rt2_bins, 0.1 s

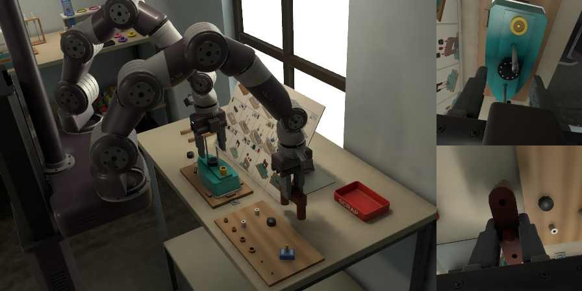R 464 -312 913, 0 0 -100, -100 0 0, 28. L 368 -39 943, 0 0 -100, -100 0 0, 58. Base. Camera -113 -1151 1664, 36 79 -51, 88 -46 -10

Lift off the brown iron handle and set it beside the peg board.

0 128 127 125 128 128 128 255 128 128 126 128 128 128 98 128 128 128
